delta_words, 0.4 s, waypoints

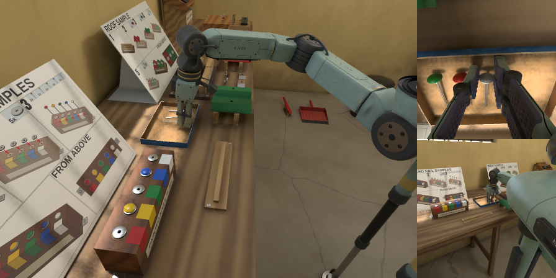R -70 451 668, -12 99 2, -18 0 -98, 19. Base. Camera 479, 1 62 78, 100 -1 0

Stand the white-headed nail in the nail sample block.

R left 2 up 55 near 16 tipnear 13 cw 13 tipright 4 close 19 B500500500
